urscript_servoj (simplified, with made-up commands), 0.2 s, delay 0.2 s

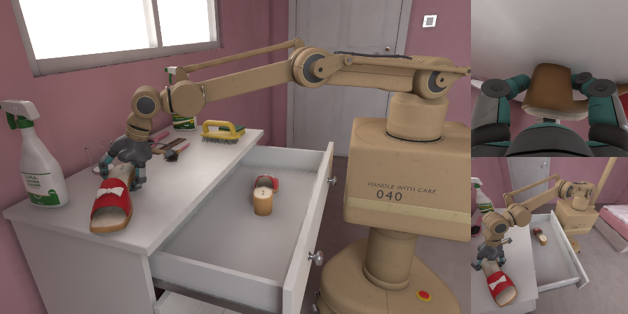R joints 57 82 99 -3 65 -71, 506 -744 187, 19 -37 -91, 96 27 9, 65, tips 0 -42 120, 37 22 120, -38 22 120. Torso joints 43. Camera 1072 -171 534, -85 -36 -38, -37 93 -5
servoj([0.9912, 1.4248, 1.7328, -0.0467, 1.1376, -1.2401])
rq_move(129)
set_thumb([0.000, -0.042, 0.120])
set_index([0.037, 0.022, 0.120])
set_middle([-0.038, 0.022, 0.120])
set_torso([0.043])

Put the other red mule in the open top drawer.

servoj([0.9910, 1.4232, 1.7341, -0.0468, 1.1373, -1.2401])
rq_move(169)
set_thumb([0.000, -0.022, 0.111])
set_index([0.013, 0.007, 0.108])
set_middle([-0.014, 0.007, 0.107])
